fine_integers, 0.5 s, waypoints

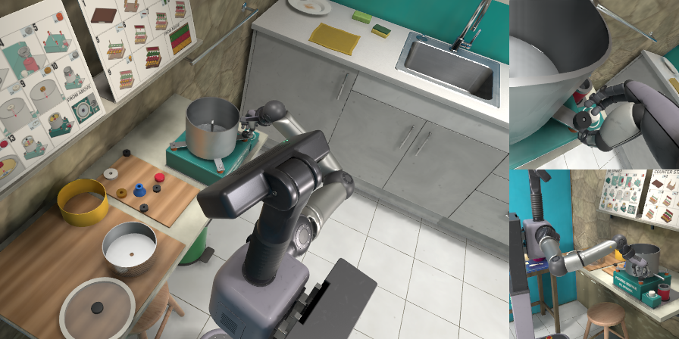R 435 -505 135, 14 14 -98, 72 -69 0, 28, tips 7 19 103, 22 60 106, 5 59 105, -8 35 48. Base. Camera -66 347 1020, 31 -60 -74, -79 -59 16
43544,-50461,13505,-28070,-11985,-2820,2793,675,1918,10329,2209,5999,10561,505,5943,10515,-819,3532,4809,0,0,0

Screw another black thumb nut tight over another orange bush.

38722,-44299,22807,-27473,-13765,-1880,3999,1183,1249,10477,1987,6583,10561,565,6619,10522,-817,3380,5428,6,-3,-3
